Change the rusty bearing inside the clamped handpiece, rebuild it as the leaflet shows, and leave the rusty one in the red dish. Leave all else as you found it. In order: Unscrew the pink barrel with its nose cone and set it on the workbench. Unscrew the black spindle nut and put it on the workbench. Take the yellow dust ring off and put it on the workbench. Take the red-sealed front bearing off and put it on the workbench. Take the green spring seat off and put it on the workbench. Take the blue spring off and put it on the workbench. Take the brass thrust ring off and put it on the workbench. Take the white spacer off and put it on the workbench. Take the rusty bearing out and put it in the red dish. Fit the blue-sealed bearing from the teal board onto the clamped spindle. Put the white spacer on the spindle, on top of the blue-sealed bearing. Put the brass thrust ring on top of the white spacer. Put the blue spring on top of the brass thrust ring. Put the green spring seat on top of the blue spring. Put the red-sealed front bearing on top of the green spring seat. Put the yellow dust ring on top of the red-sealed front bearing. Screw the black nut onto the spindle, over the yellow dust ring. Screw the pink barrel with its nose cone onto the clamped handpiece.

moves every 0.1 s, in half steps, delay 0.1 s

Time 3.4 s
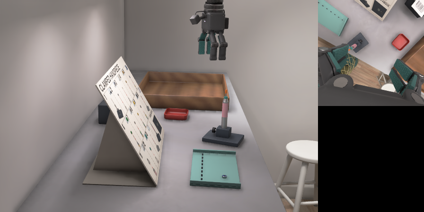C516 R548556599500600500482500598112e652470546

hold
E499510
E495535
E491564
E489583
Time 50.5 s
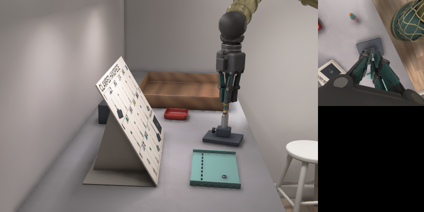C516 R561585579500600500560500420010e616487679

hold
hold
hold
R502498499500502500510
R502498499500502500509
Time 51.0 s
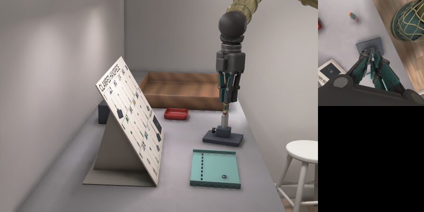C516 R561585579500600499560499420010e616488679

hold
R500500500
R499500498502506499500
R503500495502536499500
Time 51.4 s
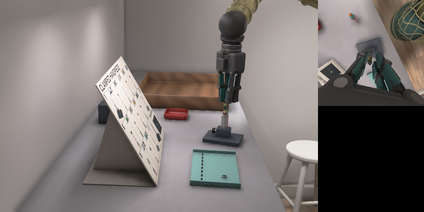C516 R561585579500600499559499420019e617488679

R506500492502570499500e495488491
R506500492503588501500e495488491
R503500491501594502500e494484489
R501500489500596500500e494480487
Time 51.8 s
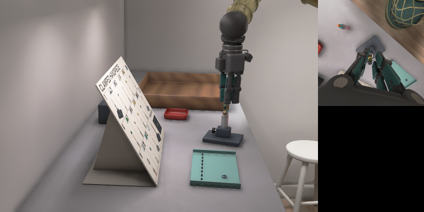C516 R562585578500600500527500404019e615485677

R498500488500600500500e491482484
R496498489501602502500e493480483
R495498491501602502500e493478483
R493498492500602500500e493478483
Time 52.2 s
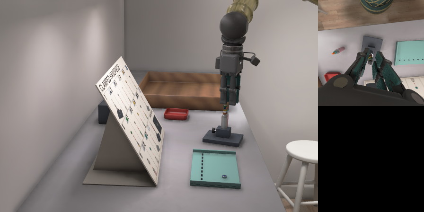C516 R562585576500600500446500416019e614481674

R491500492500602500500e493480483
R490500495501602502500e495478483
R491498497501602502500e496476482
R489498499501604502500e497478484
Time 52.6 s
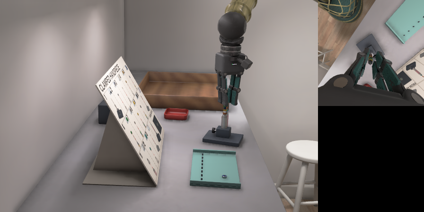C516 R560586575500600500402500478019e612476670

R490498501501606502500
R490500503500606500500
R493500504500606500500e501476485
R494498506501606502500e505478488
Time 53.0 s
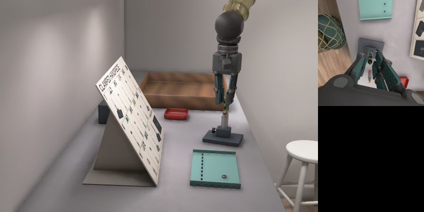C516 R557586575500600500417500555019e612470665

R495498510501606502500e506472486
R497498509501608502500e507468483
R499498509500608500500e507468481
R501500508500606500500e506468479
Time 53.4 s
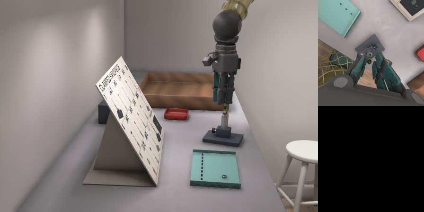C516 R556585577500600500483500599019e613464662

R501498510501606502500e509462476
R507500508501606502500e510458472
R506498506501602502487e509458468
R505498503500566500500
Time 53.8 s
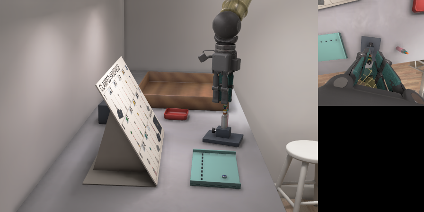C516 R557585579500600500560500580019e615456657

R503498501500524500500
hold
R500498500500494500500
R499498496500458500500
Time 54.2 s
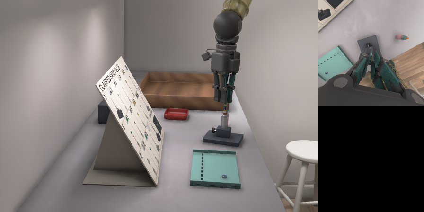C516 R557585580500600500581500558010e615453654

R496498493499416498500e493536530
R495498491499396498500e490546535
R499498490500392500500e494544533
R501498489500392500500e494540527
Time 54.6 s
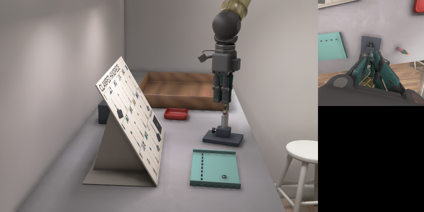C516 R556585579500600500542500591010e614458658

R503498489501392497500e492536521
R505498488501392497500e491534519
R507498489499390498500e496530520
R510498493499390498500e498530520
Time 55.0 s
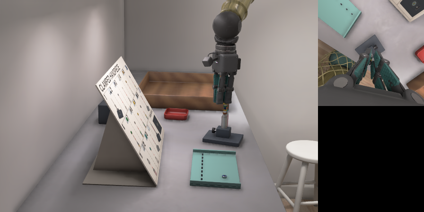C516 R556585576500600500462499593010e612466663

R511498494499392498500e500528519
R511500494501392497500e497528518
R513500496501392497500e499528517
R513500500501394497500e502526518
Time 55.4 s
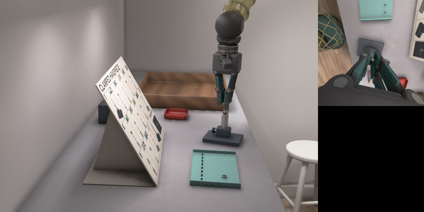C516 R558585575499600500407499535010e612472667

R513498502499396498500e504526520
R512500505499396498500e506524519
R513500507501396497500e508522518
R511500507501396497500e509520520
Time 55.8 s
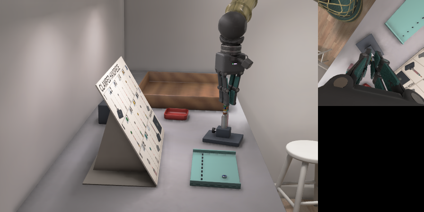C516 R560585575499600500409499458010e613478671

R509500510501398497500e509520520
R507500510501398497500e509520520
R506500511501398497500e508520518
R504500511501400497500e507520515
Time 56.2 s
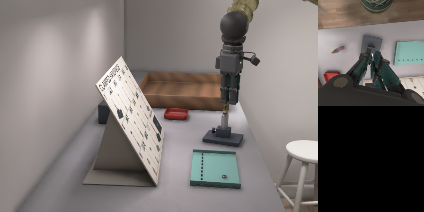C516 R562585576499600500465500406010e614482675

R502500512502402499500e507520515
R499500511500402500500e506518511
R499500509501410497500e503514510
R500500506502446499500e502508506
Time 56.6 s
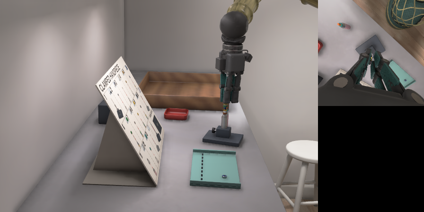C516 R562585579499600499538500408010e616486678

hold
hold
R502500499500500500500
hold
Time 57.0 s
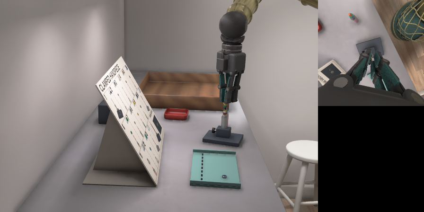C516 R561585579499600500559500419010e616487679

hold
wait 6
R502500499500500500510
R502500499500500500509
R499498498
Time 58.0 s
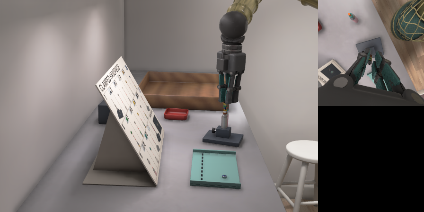C516 R561585579499600499559500419021e616488679

R499498498
R501498497502512499500
R503500497502548499500
R504500492500582500500e495488491
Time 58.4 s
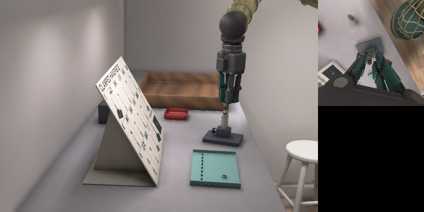C516 R561585579500600500551500414019e616487678

R503498491500596500500
R501500491500598500500e494484487
R499500490500598500500e494484487
R498498488501600502500e493482485
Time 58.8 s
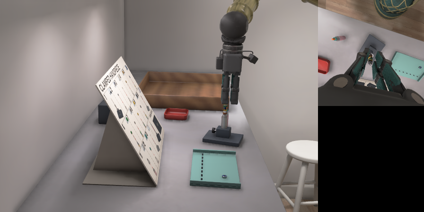C516 R562585577500600500482500402019e615484676

R496498489501602502500e493480483
R495500491500602500500e493480483
R491500492500602500500e493478483
R492498494501602502500e492480482
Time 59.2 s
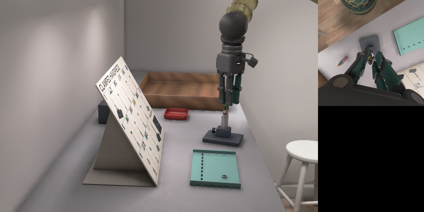C516 R561585575500600500418500443019e613479672

R492498494501602502500e495478483
R491500497500604500500e495478483
R490498501500604500500e499474484
R489498504501606502500e501474485
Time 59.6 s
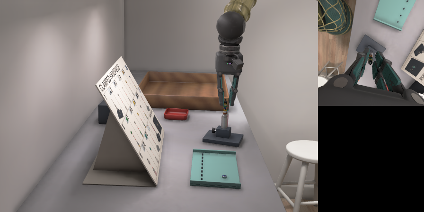C516 R559585575500600500402500518019e612475668

R490498503501606502500e499478484
R494500506500606500500e501476485
R494498506501606502500e503472484
R497500509501608502500e506472486
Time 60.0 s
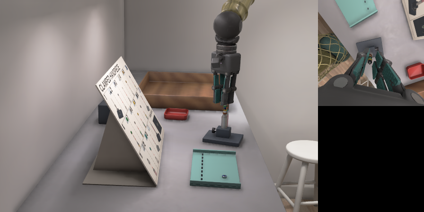C516 R557585576500600500445500584019e612469665

R497498509500608500500e507470483
R499498509500606500500e507468481
R503500510501606502500e509466481
R505498509501606502500e509462476
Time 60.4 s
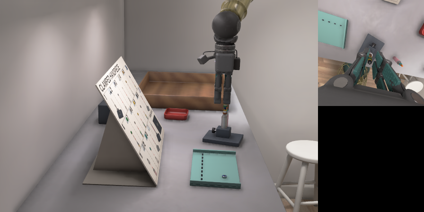C516 R556585578500600500524500597019e613463661

R507498508500606500500e508460472
R506498505500586500487e507466475
R503500501500544500500
hold
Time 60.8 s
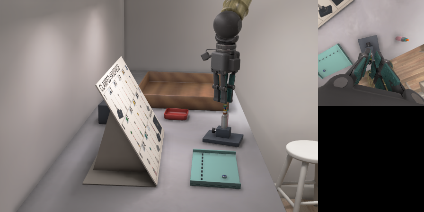C516 R557585580500600500578500563013e615455656

hold
R499500498500478500500
R496500495500436500500e496526520
R496500493500404500500e493538530
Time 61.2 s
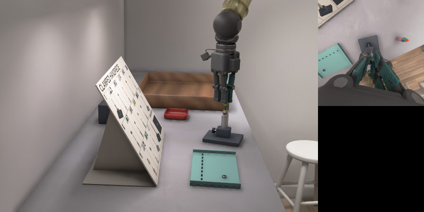C516 R557585580500600500573500569010e615455656

R495500491500394500500e492540528
R497500490500392500500e491538526
R501500489500392500500e493536523
R503500489500392500500e493534519
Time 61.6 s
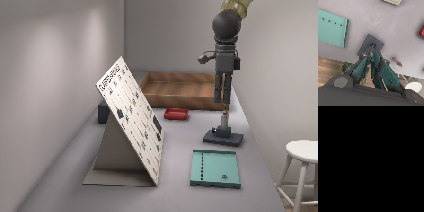C516 R556585577500600500501500600010e613463661

R505500490499394498500e495532518
R508500491499394498500e497528518
R508500491499394498500e497528516
R510500493499392498500e497528518
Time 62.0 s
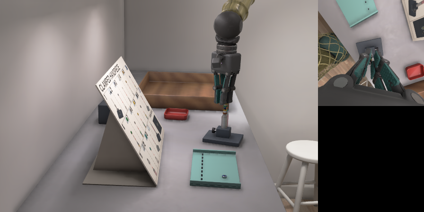C516 R557585575500600500428500569010e612469665

R511500496500392500500e499530517
R512500498500394500500e501528516
R513500500499396498500e503526516
R513500502501398497500e503522516
